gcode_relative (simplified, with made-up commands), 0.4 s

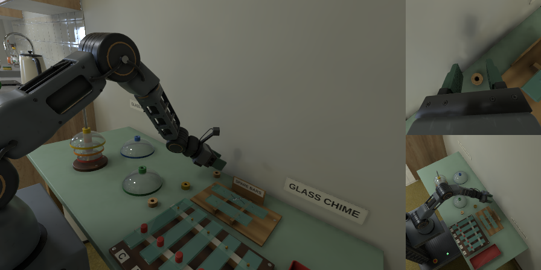R 670 -71 67, 71 -49 -50, -57 -82 0, 49. Camera 84 -444 439, 73 58 -36, 64 -76 8

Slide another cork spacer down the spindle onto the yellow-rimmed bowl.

G91 G1 X0.0 Y0.2 Z-14.1
